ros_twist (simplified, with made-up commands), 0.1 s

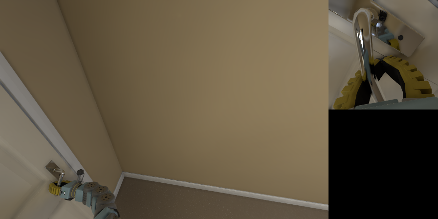R 843 338 964, 61 79 -1, 57 -44 -69, 0. Base. Camera 297 -40 1703, 70 -37 -61, -47 -89 0

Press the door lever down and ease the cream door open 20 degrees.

twist: {linear: {x: -0.025, y: -0.039, z: 0.000}, angular: {x: 0.00, y: 0.00, z: 0.00}}
gripper: {position: 0.000}
cmd_vel: {linear: {x: 0.000, y: 0.000}, angular: {z: 0.00}}
